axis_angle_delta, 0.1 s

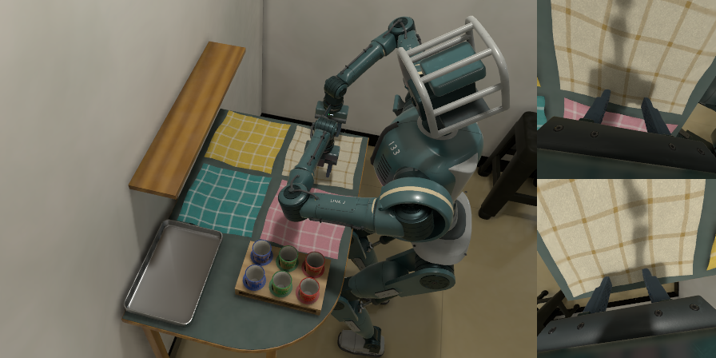R 317 -307 796, -1 0 -100, 100 2 -1, 54. L 317 -110 796, 0 0 -100, -100 -2 0, 55. Base. Camera 239 955 2064, 14 -61 -78, -97 -26 2

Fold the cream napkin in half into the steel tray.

right position: 0.0 -0.1 -1.2; rotation: -0.63 -0.32 -0.71 0.7
left position: -0.1 0.0 -1.1
